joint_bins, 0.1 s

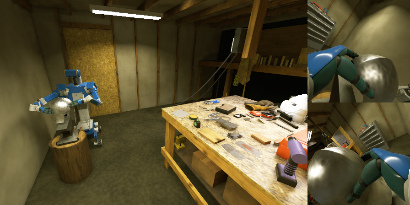R joints 63 49 -40 55 138 -50 17, 759 -165 964, -9 98 -16, 100 8 -4, 96, tips 4 -22 117, 18 112 122, 2 111 124. L joints 55 21 -9 74 77 -45 49, 749 3 1005, 4 -99 -10, -100 -3 -6, 96, tips 14 22 119, 21 -106 124, 4 -112 124. Torso joints 409. Base. Camera 2435 352 1553, -87 35 -35, 38 93 0

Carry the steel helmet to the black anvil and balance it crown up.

133 121 128 113 127 121 122 255 128 128 128 128 128 128 128 128 128 129 126 129 121 132 128 120 255 128 128 128 128 128 128 128 128 128 128 128 128 128
